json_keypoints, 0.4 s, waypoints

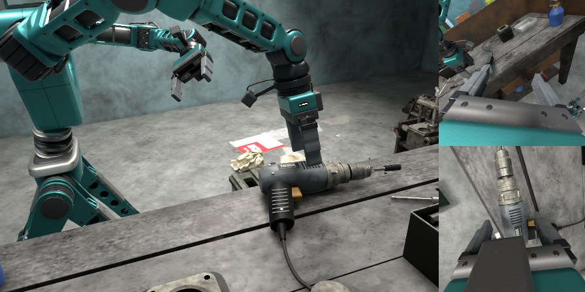R 533 -443 86, 13 -18 -97, -21 -97 15, 87. L 374 -159 175, -29 -89 -35, -73 44 -52, 87. Camera 188 -1016 416, 25 87 -43, 95 -31 -7
{"right": {"points": [517.5, -421.4, 202.6, 544.4, -391.6, 77.5, 521.7, -495.1, 93.9]}, "left": {"points": [408.8, -52.1, 217.1, 335.4, -135.8, 147.4, 413.5, -182.7, 203.5]}}

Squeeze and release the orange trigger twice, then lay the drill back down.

{"right": {"points": [520.2, -432.5, 145.6, 545.8, -403.6, 20.3, 522.7, -505.7, 36.7]}, "left": {"points": [408.9, -52.1, 217.1, 335.5, -135.8, 147.3, 413.6, -182.7, 203.4]}}
